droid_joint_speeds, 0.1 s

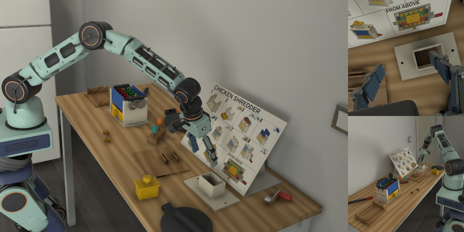R joints 40 48 -14 70 33 54 -68, 544 -448 123, 36 2 -93, 5 -100 0, 98. Torso joints 379. Base. Camera -181 -1383 827, 48 77 -43, 86 -50 7

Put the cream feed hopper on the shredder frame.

[0.33, 0.43, 0.11, -0.64, 0.11, 0.16, -0.14, 0.29, 0.000, 0.000, 0.000, 0.00]
